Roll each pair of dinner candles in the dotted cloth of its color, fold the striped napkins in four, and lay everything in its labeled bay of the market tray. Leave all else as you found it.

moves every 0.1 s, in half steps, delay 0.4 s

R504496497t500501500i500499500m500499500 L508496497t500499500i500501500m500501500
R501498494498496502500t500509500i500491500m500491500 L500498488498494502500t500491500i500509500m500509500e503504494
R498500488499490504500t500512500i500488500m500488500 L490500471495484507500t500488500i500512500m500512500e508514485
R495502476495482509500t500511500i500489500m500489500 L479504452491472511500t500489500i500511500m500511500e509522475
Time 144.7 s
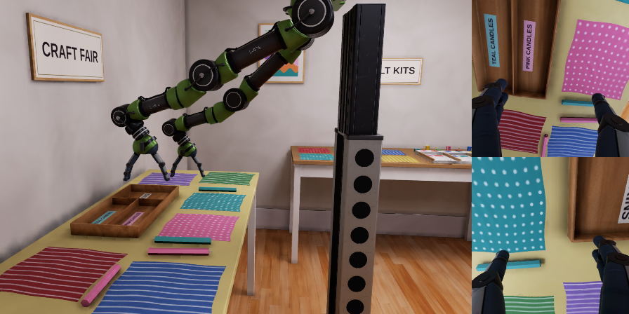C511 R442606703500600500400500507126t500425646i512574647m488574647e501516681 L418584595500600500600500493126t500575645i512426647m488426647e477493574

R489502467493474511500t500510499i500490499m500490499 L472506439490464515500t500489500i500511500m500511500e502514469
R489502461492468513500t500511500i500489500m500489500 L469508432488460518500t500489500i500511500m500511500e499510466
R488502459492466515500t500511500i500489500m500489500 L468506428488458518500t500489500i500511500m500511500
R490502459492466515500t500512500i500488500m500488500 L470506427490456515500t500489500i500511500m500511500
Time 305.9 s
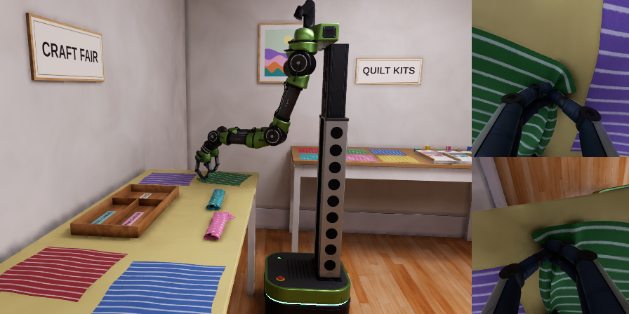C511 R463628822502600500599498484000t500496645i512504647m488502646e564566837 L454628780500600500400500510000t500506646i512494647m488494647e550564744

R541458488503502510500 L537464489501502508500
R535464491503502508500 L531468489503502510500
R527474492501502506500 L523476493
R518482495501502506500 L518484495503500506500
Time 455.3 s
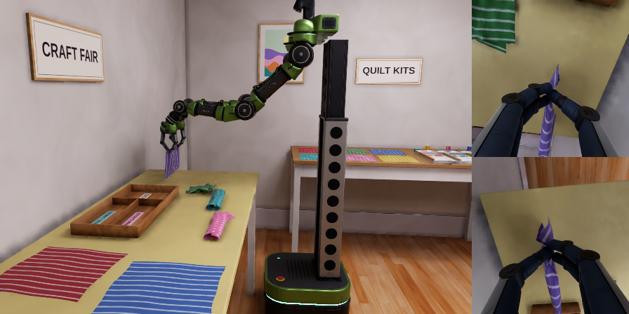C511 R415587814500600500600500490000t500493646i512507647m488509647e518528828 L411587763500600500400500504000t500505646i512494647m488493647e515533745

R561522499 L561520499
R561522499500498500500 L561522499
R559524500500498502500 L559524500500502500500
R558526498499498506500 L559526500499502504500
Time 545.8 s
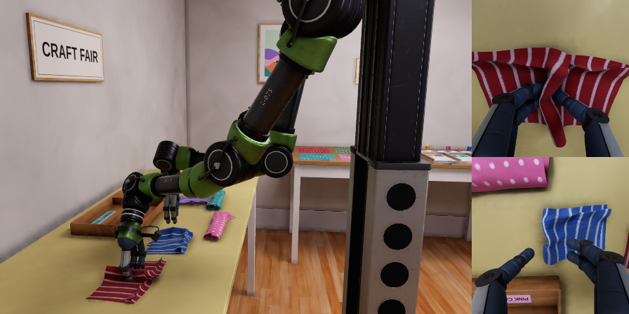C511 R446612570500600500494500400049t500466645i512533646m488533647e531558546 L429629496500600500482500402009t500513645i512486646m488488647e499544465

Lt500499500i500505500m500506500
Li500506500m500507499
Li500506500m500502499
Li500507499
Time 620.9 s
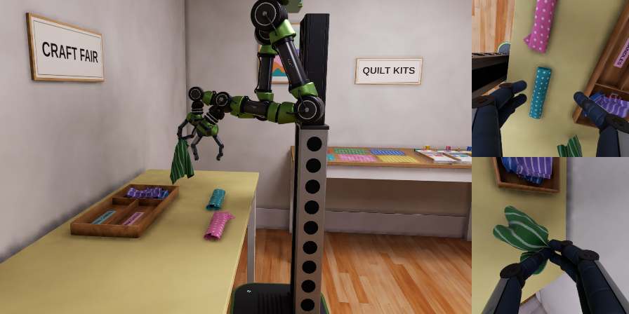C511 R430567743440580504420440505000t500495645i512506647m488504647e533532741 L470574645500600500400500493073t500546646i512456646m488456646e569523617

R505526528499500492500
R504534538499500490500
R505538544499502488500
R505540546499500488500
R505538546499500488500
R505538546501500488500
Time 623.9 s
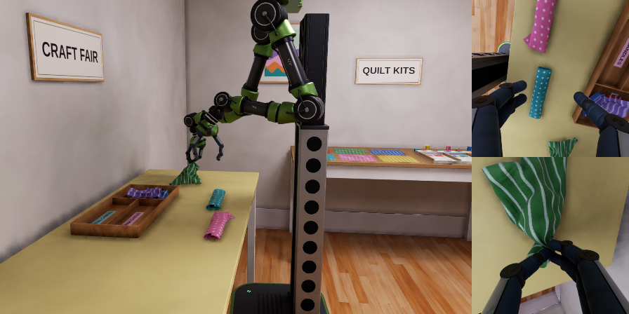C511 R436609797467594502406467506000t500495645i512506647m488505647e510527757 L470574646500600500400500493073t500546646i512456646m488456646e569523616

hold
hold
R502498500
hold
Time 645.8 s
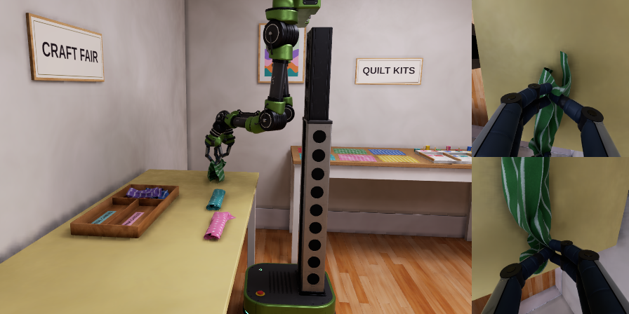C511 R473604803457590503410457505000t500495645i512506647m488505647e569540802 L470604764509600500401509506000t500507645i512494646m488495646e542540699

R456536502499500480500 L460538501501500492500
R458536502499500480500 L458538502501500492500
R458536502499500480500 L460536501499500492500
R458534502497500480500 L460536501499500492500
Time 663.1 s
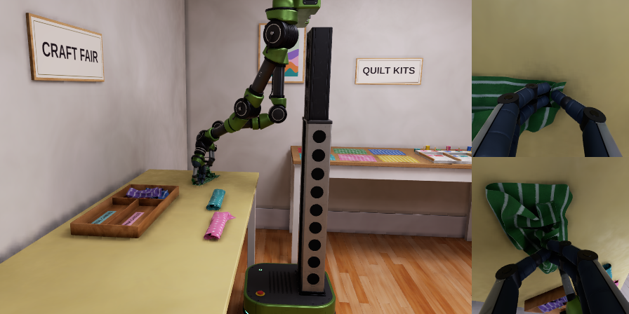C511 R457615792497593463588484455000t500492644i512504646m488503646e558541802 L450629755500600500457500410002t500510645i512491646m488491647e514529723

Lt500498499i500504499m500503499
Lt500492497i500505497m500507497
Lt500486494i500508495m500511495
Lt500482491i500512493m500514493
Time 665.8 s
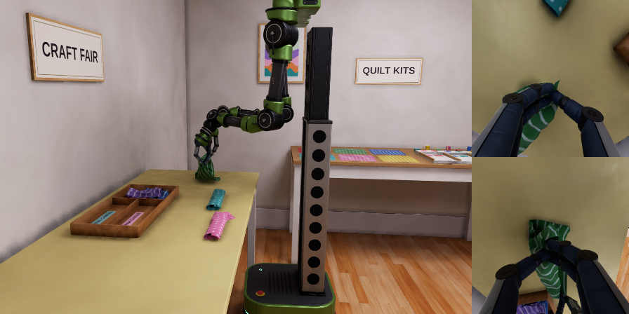C511 R464594793499599486597497476000t500492644i512504646m488503646e567540803 L458598744500600500410500456000t500507645i512496646m488494646e541540698

R527454494508490499500 L533444477500534500500
R533456493506492499500 L540448481500526500500
R543458492 L546454482500518500500
R549460491504496499500 L552458485500512500500
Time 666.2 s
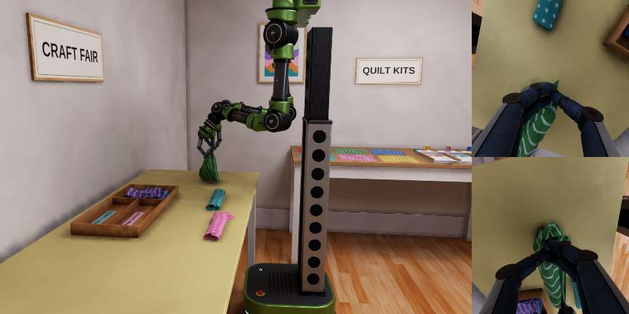C511 R468586792499600491598499481000t500492644i512504646m488503646e571540804 L463588741500600500403500477000t500507645i512497646m488494646e548541692

R551462491504496501500 L555460487500510500500
R553462491504496499500 L555460487500508500500
R551462491504496499500 L555460487500508498500
R551462491 L555460487500508498500
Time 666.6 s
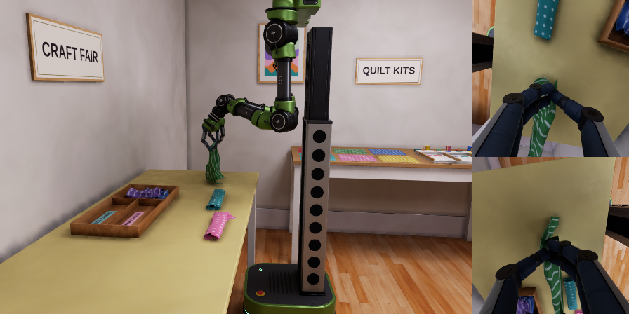C511 R474577791500600495599499486000t500492644i512504646m488503646e576539806 L470578737500600500400500495000t500507645i512497646m488494647e556540686

R551464491504498499500 L555460487500510500500
R551462491504496499500 L554460485500510500500
R549464491 L550462485500510500500
R535474493 L537472491
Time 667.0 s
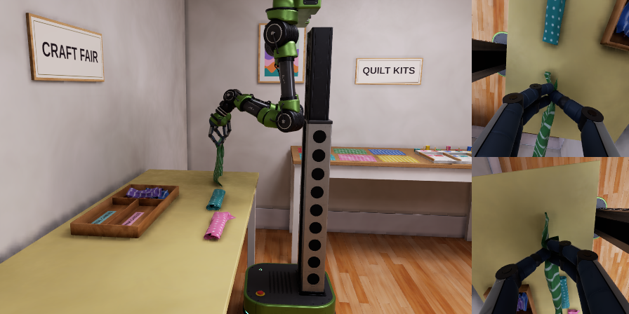C511 R482572789500600498599500488000t500492644i512504646m488503646e581537808 L478572735500600500400500499000t500507645i512497646m488494647e560540682

hold
hold
hold
hold
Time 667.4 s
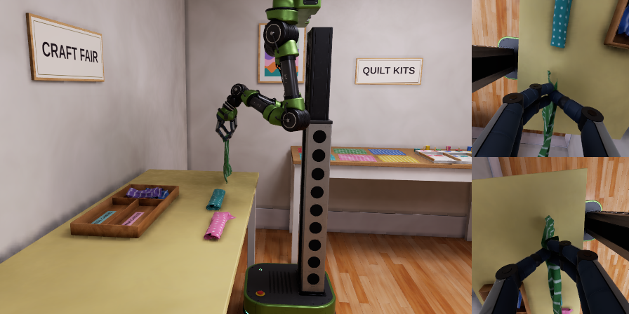C511 R492565788500600500600500490000t500492644i512504646m488503646e587535813 L488565732499600500400499506000t500507645i512497646m488494647e566538675

hold
hold
hold
hold
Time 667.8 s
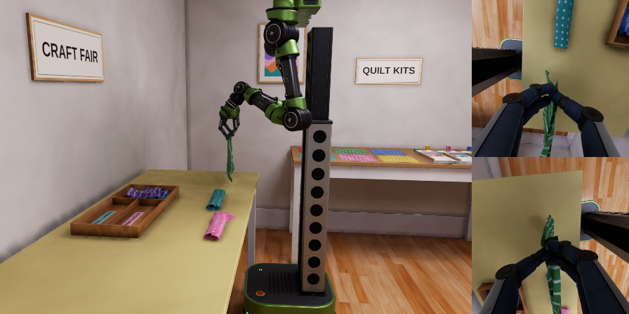C511 R493564788500600500600500490000t500492644i512504646m488503646e588535814 L490564732500600500400500506000t500507645i512497646m488494647e566538675

hold
hold
hold
hold
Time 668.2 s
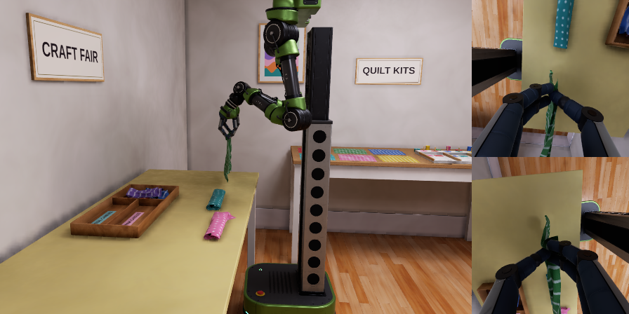C511 R493564788500600500600500490000t500492644i512504646m488503646e588535814 L490564732500600500400500506000t500507645i512497646m488494647e566538675

hold
hold
hold
hold
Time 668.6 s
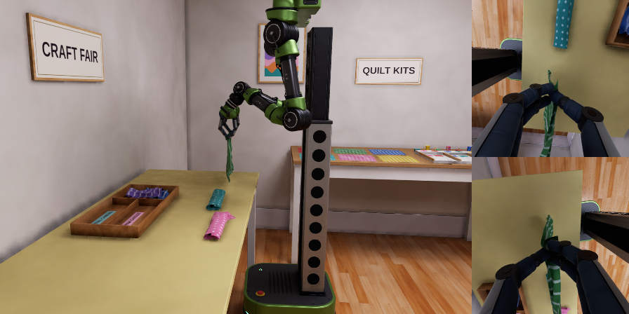C511 R493564788500600500600500490000t500492644i512504646m488503646e588535814 L490564732500600500400500506000t500507645i512497646m488494647e566538675

hold
hold
hold
hold
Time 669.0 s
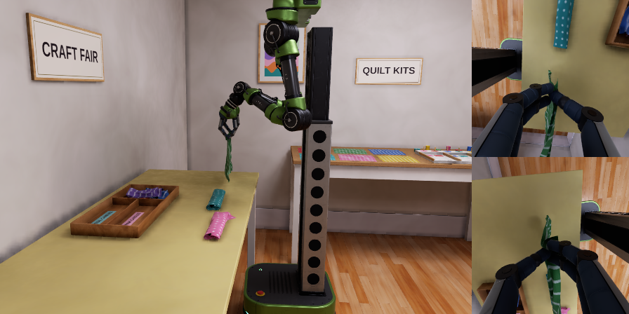C511 R493564788500600500600500490000t500492644i512504646m488503646e588535814 L490564732500600500400500506000t500507645i512497646m488494647e566538675

hold
hold
hold
hold
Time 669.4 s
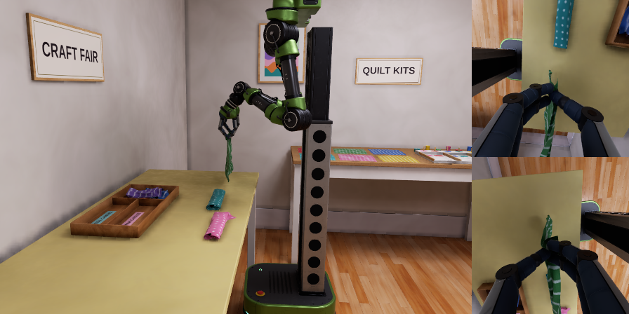C511 R493564788500600500600500490000t500492644i512504646m488503646e588535814 L490564732500600500400500506000t500507645i512497646m488494647e566538675

hold
R492514501 L492514499
R484528502 L484528500
R478540503 L478540501
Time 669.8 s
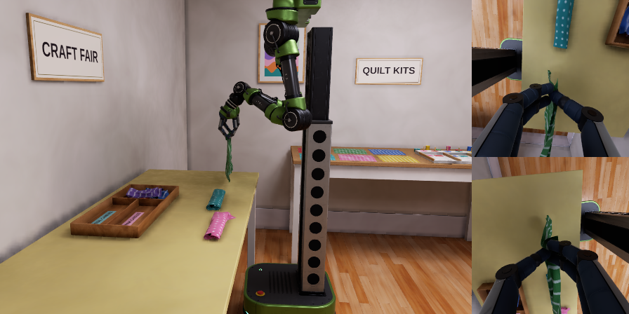C511 R493564788500600500600500490000t500492644i512504646m488503646e588535814 L490564732500600500400500506000t500507645i512497646m488494647e566538675

R474542503 L474542501
R466542503 L466542501
R456540504 L458542502
R452540502 L452542502
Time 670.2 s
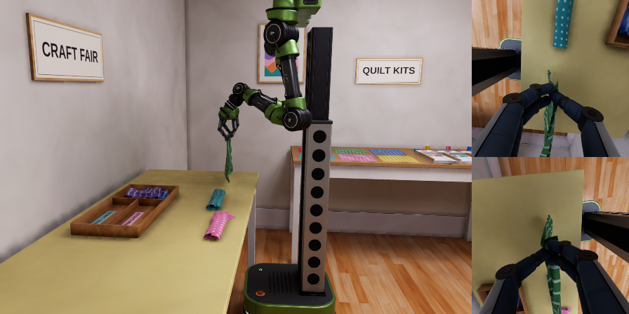C511 R492566788500600500600500490000t500492644i512504646m488503646e587535813 L488566732500600500400500506000t500507645i512497646m488494647e566538676

R448540503 L448542503
R448542503 L448540503
R448542505 L448540503
R450540505 L450540503
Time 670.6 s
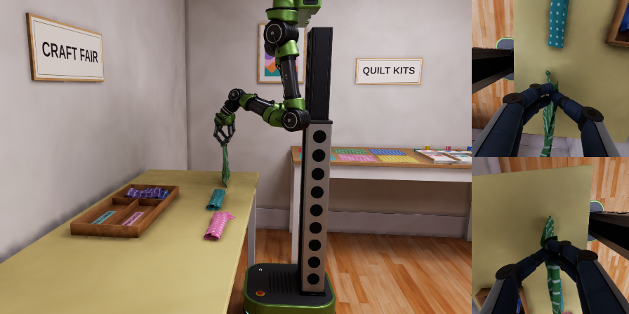C511 R486573788500600500600500490000t500492644i512504646m488503646e584536811 L483573732500600500400500506000t500507645i512497646m488494647e565538678

R450540503 L450540503
R450540503 L450542503
R450540503 L450540503
R450540503 L450540503
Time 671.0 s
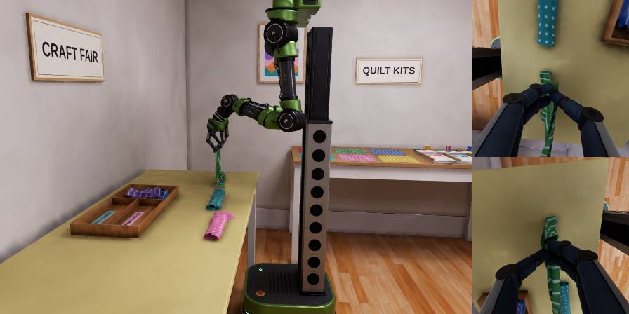C511 R477581789500600500600500490000t500492644i512504646m488503646e577538807 L473581733500600500400500506000t500507645i512497646m488494647e561540683

R450540505 L450540503
R450540505 L450540503
R450540503 L450540503
R450540503 L450540503
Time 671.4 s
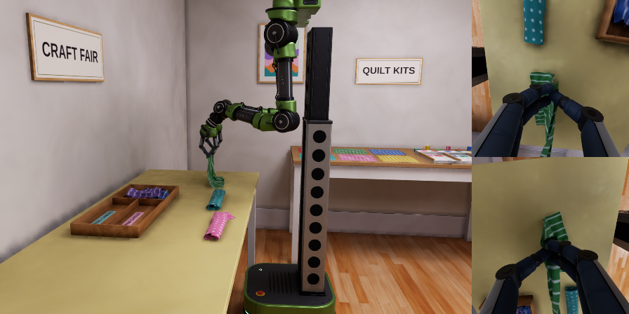C511 R467589789501600500600499490000t500492644i512504646m488503646e567540804 L463589734500600500400500506000t500507645i512497646m488494647e554541689

R450540503 L450540503
R450540505 L450540503
R454538504 L454538502
R468526502 L468526502
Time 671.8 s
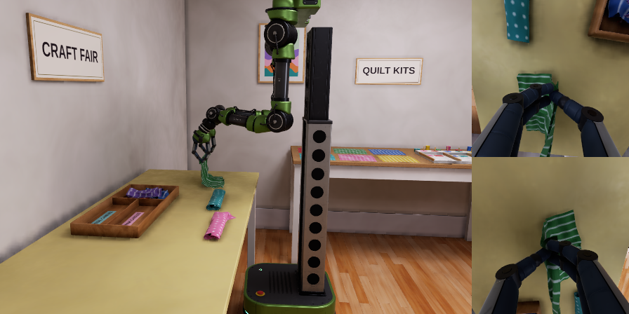C511 R459595790501600500600499490000t500492644i512504646m488503646e561541803 L455595734500600500400500506000t500507645i512497646m488494647e549541692

hold
L498502498
hold
hold
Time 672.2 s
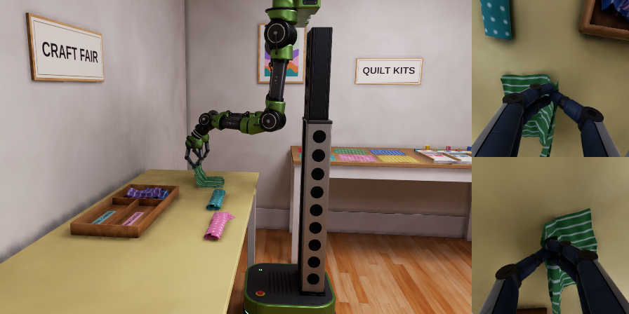C511 R450603791501600500600499490000t500492644i512504646m488503646e552541802 L446603735500600500400500506000t500507645i512497646m488494647e541541696

hold
R508504501 L514502500501498504500
R515510504500500498500 L527506502501498508500
R523512505 L541508505501496510500
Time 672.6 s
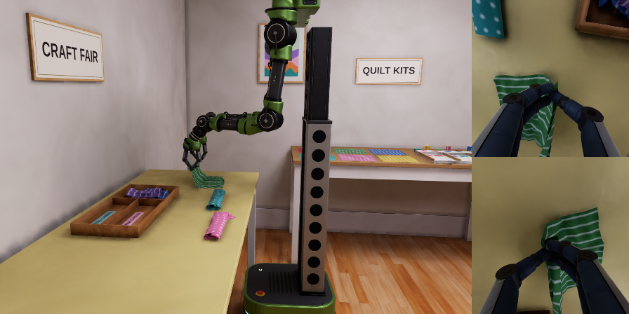C511 R447604791500600500600500490000t500492644i512504646m488503646e550541801 L444604735500600500400500506000t500507645i512497646m488494647e539540696

R527512506499500496500 L543506504500496512500
R527512506 L545506504500496512500
R527514506501500496500 L543508504502496512500
R525516507501500494500 L541512505502496512500
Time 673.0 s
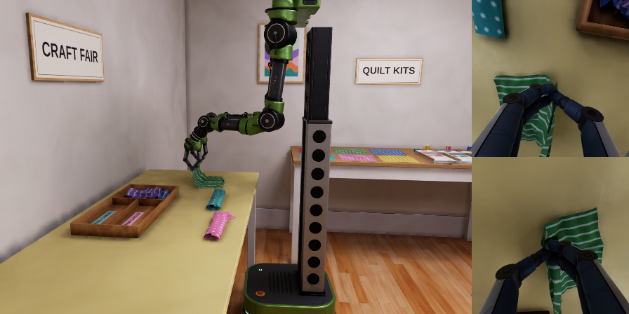C511 R449606791501600500600499490000t500492644i512504646m488503646e552541802 L446605735497600500400497505000t500507645i512497646m488494647e543541695

R523518505501500492500 L539518507502498512500
R523520505499502492500 L539520505502498512500
R523520505499502492500 L539520507502498512500
R525520505499502492500 L541520505501498510500
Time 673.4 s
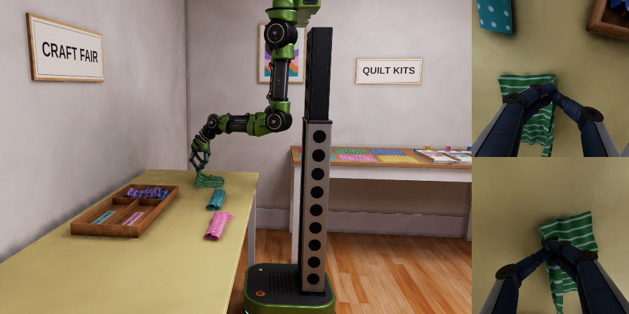C511 R453608792503600500599497490000t500492644i512504646m488503646e554541802 L453606736490599501401490503000t500507645i512497646m488494647e551541691

R525518505501502492500 L541520507501498510500
R525518505501502492500 L541520507502496512500
R523518503501502490500 L541522505502496512500
R523520503 L539524503502496512500
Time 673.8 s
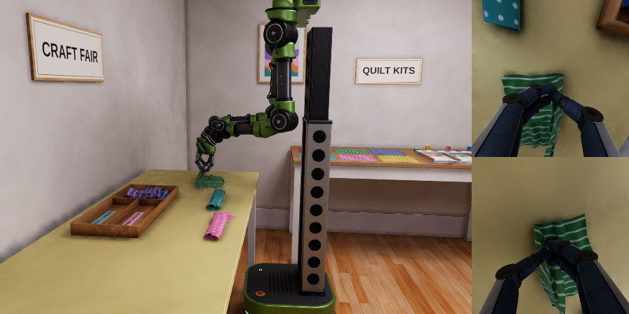C511 R456611793507600499599493489000t500492644i512504646m488503646e555541802 L459609737484599501401484501000t500507645i512497646m488494647e555541687

R521520503499500492500 L537528503501498510500
R521522503499502492500 L535530503501498510500
R519522504499502492500 L533530504501496510500
R519522504501502492500 L533530504501496510500
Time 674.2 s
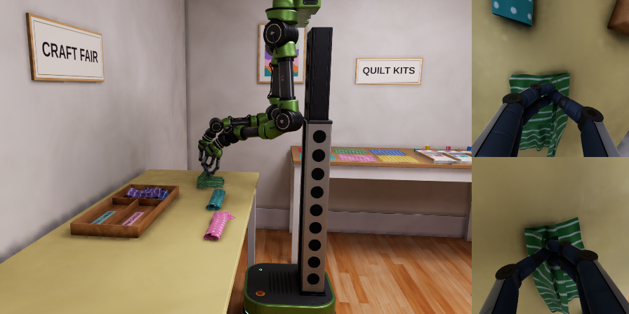C511 R461614794513599500599488488000t500492644i512504646m488503646e555541802 L466613738477597502403477499000t500507645i512497646m488494647e559540683

R519522504501502492500 L533530504503496508500
R514520502 L527526502503498506500
R508520503499500496500 L518524500501498504500
R502518502 L512520500501500504500
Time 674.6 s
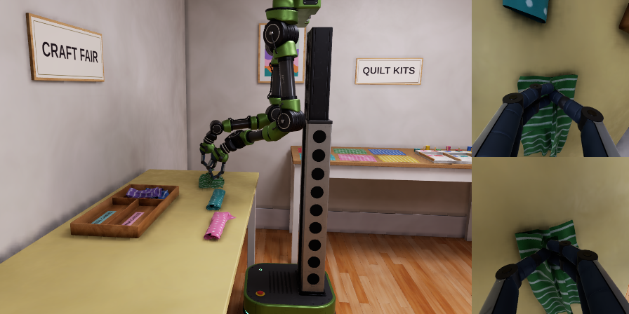C511 R464618794517598499598483488000t500492644i512504646m488503646e555541802 L471618739471596502404471498000t500507645i512497646m488494647e560539680

R500518502500500498500 L510518501
L508512501500500502500
hold
hold
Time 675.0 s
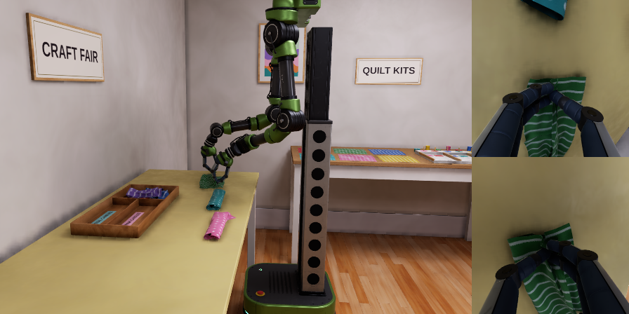C511 R466623795521598499597479487000t500492644i512504646m488503646e554541802 L476623739467594502406467495000t500507645i512496646m488494647e559539678

hold
R502500500501500504500t500513494i500489495 L502500498499500494500t500486493i500510495m500513494
R502500500501500508500t500505497i500498498m500498498 L502500498499500490500t500495496i500502498m500504497
R504500501499500510500t500489500i500514500m500514500 L500498500498500486500t500511500i500486501m500488500
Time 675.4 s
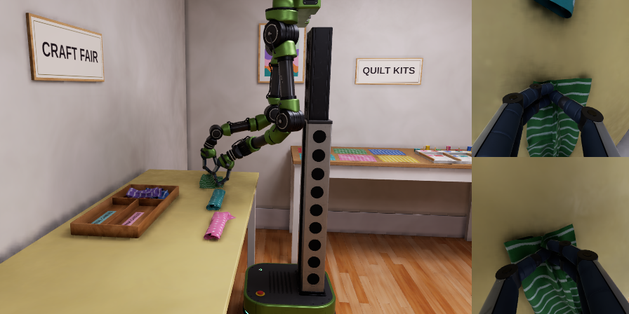C511 R466625795522597499597478487000t500492644i512504646m488503646e553541802 L477626740466594502406466495000t500507645i512496646m488494647e559539678

R504500501500500512500t500478502i500522501m500523501 L502498500498500486500t500522501i500477501m500477500
R506500501500500512500t500476502i500525501m500525501 L502498500500500484500t500525502i500475501m500475501
R506500499502500512500t500485501 L502498500500500484500t500516501i500483500m500484500
R506500499501500510500i500509500 L502498502500500484500
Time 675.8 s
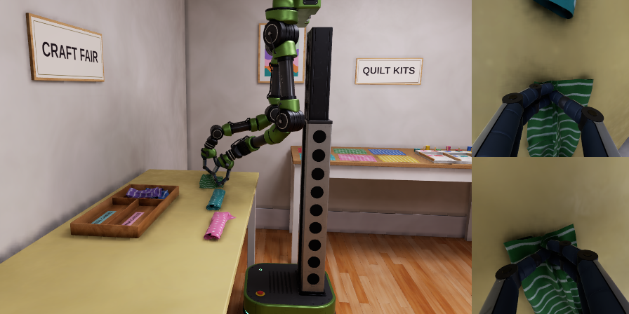C511 R466625795520598499597480487000t500492644i512504646m488504646e554541802 L477626739469595502405469495000t500507644i512496646m488494646e559539679

R510500499501500510500m500503500 L504500501498500486500i500497500
R510500499499500510500 L506500501498500486500
R512500500501500510500 L506500501500500486500
R512502500501500510500 L506500501500500484500
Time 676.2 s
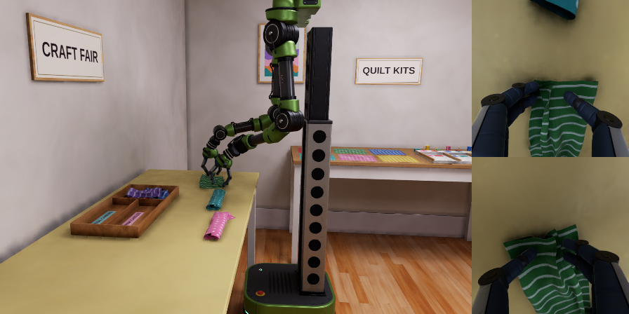C511 R467625795512599499598488487043t500469645i512529647m488529647e559541803 L477626739480598501402480496043t500531646i512471646m488471646e559540681

R514502500501500510500 L508500501500500486500
R514500500 L512500500498500488500
R518498500499500506500 L514500500
R518498500 L516498500499500496500
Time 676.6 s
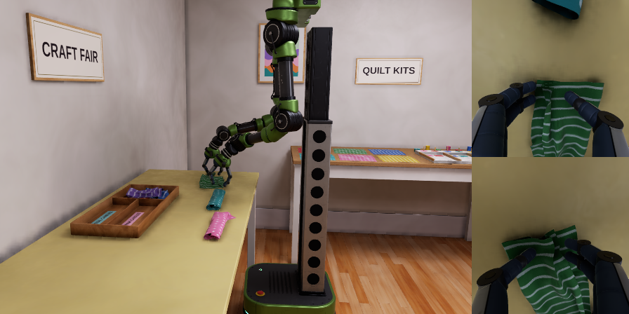C511 R468625795507600500599494487044t500469645i512530647m488530647e563541803 L478626740488599501401489496044t500531645i512470647m488470646e558540682

R520498499501500504500 L518498500
R520500501 L518498500500500498500
R520498499501500504500 L518500500499500496500
R520498499 L518500500
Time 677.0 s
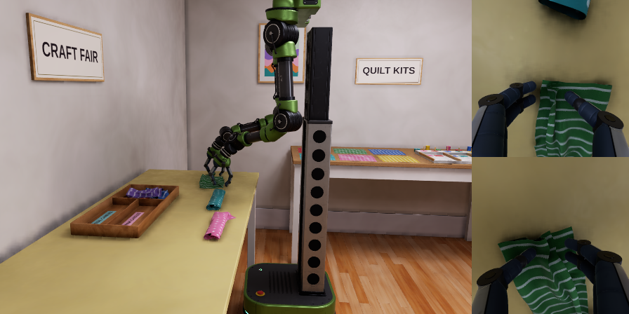C511 R470625795503600500599497487044t500469645i512530647m488530647e566540804 L480626740494600500400494496044t500531645i512470647m488470646e557540683

R520496499 L518498500
R518486500500500502500 L516486500500500498500
R516476500 L514474500499500496500
R514468500500502500500 L512464500
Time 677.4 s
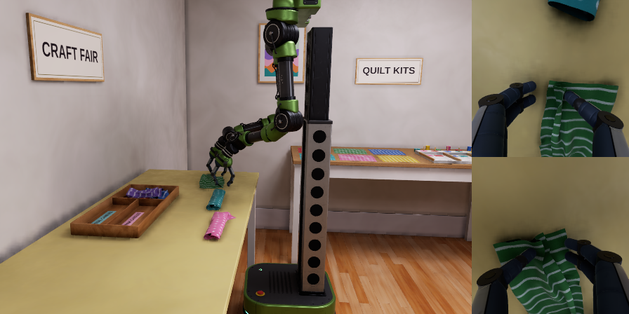C511 R474625795501600500599499487044t500469645i512530647m488530647e571540804 L483626740496600500400496496044t500531645i512470647m488470646e558540682

R512464498 L512462500501500496500
R512462498500502500500 L512462500499500496500
R514464498500502500500 L512466500499500496500
L510476499
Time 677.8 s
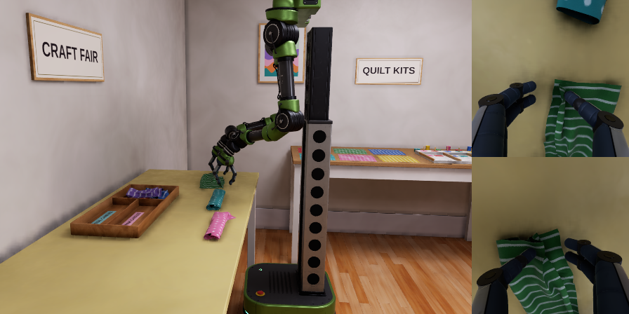C511 R476622795500600500599500486044t500469645i512530647m488530647e575539805 L486623740497600500400497496044t500531645i512470647m488470646e559540680

R504488499 L506486499
R502496500
hold
L500500500
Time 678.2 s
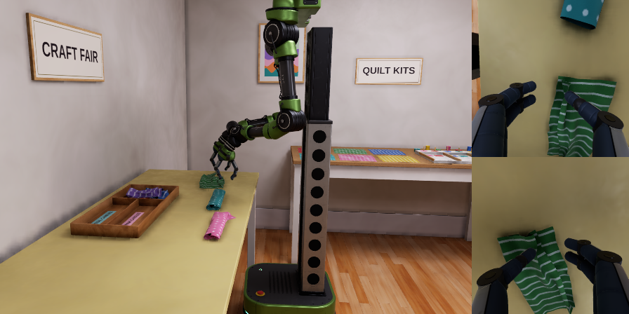C511 R478617795500600500599500485044t500469645i512530647m488530647e578538806 L487617740499600500400499496044t500531645i512470647m488470646e560539679

hold
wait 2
L500500502
hold
hold
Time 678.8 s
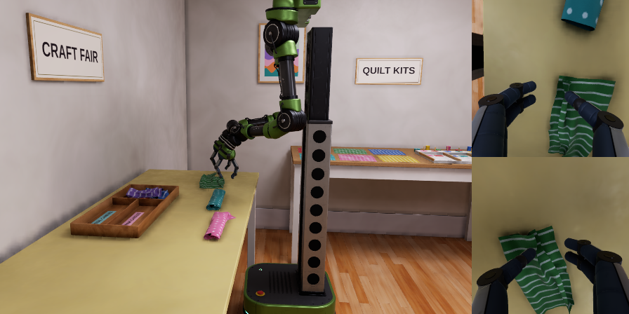C511 R478616795500600500599500485044t500469645i512530647m488530647e578538806 L488616740500600500400500496044t500531645i512470647m488470646e561539678

hold
R499498496500508502500t500496500i500504500m500504500 L496492488504502499500t500504500i500496500m500496500
R497498492500516502500t500491500i500509500m500509500 L491484475508502499500t500513500i500487500m500487500
R494498485499528504500 L482472456512502498500t500515500i500485500m500485500
R491496481499536504500 L476464443514502500500t500511500i500489500
R491496477499542506500 L471458435516502500500
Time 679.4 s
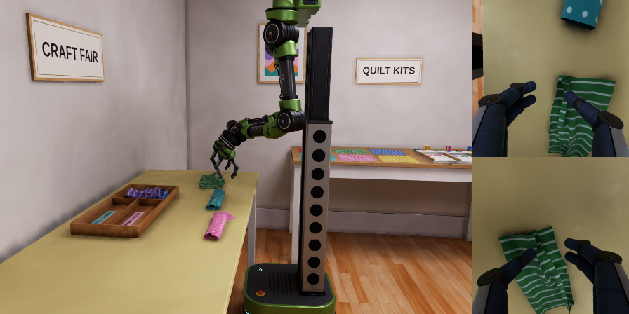C511 R478616795500600500599500484045t500468645i512531647m488530647e578538806 L487616740500600500400500496045t500532645i512470647m488470646e561539678

R489496477499542506500 L471458431516504500500i500498500m500498500
R489498477499544508500 L469458432516502500500
R489498477499544508500 L467460432512500500500
R487498476497544508500 L463464432506494501500
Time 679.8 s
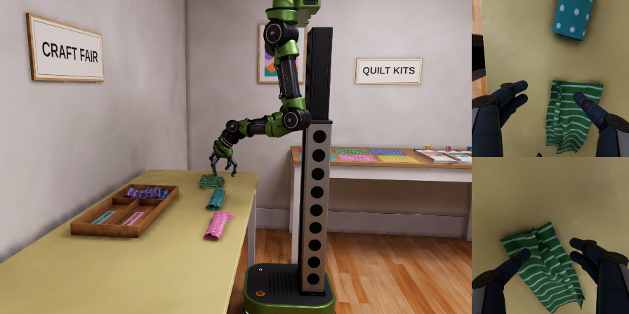C511 R477616792498600499595502468060t500461645i512538647m488538647e577538807 L484612733501600507400501497072t500545646i512456647m488456646e566538677

R487498476497544506500 L463468434500490500500
R488500473499544504500 L465472438496488499500
R488502473499544504500 L468476446496488499500
R488504471498544500500 L476482459496490499500
